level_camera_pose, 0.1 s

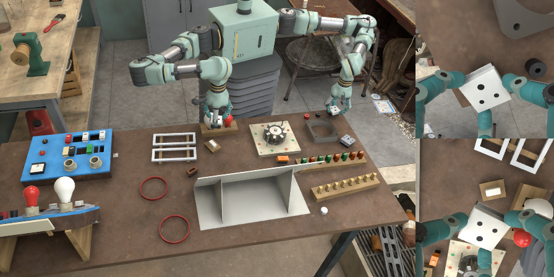R 40 903 951, 0 100 0, 11 0 99, 49, tips 0 -30 146, 29 17 146, -29 17 147. L 618 1057 1186, 0 100 0, -95 0 -32, 49, tips 0 30 146, 30 -16 147, -28 -16 147. Base. Camera 1903, 0 73 68, 100 -1 0
R510726488500600500511500599049t500500500i500500500m500500500 L655764546500600500405500468049t500500500i500500500m500500500 B500500500

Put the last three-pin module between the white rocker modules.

R510726488500600500511500599034t500510497i485492495m515492494 L651751546500600500420500440034t500490497i484509494m516509494
